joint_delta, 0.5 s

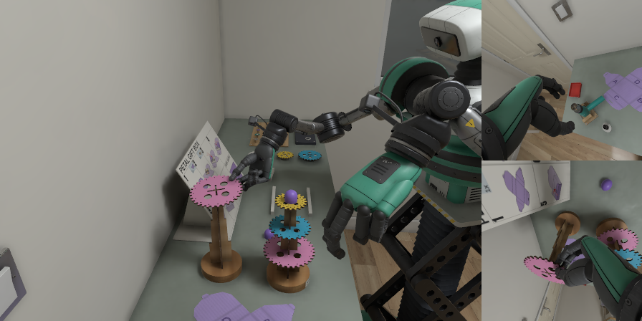R joints 46 34 -41 107 -135 69 13, 594 -66 273, 82 56 -11, -8 -8 -99, 0, tips 15 40 123, 23 55 124, 5 55 124, -10 43 56, -22 42 51. L joints 57 71 -21 114 63 -102 45, 459 379 407, 0 -2 -100, -93 -36 0, 59, tips 15 -10 124, 24 -84 126, 6 -84 126, -10 -40 66, -21 -39 60. Torso joints 326. Base. Camera 676 780 751, -11 -89 -44, -99 14 -3

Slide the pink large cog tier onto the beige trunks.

R435520508512470389497500t500512496i499496499m500496498r500500500l501499500 L500500500500500500500499t500500500i500500500m500500500r500500500l500500499 B500500500
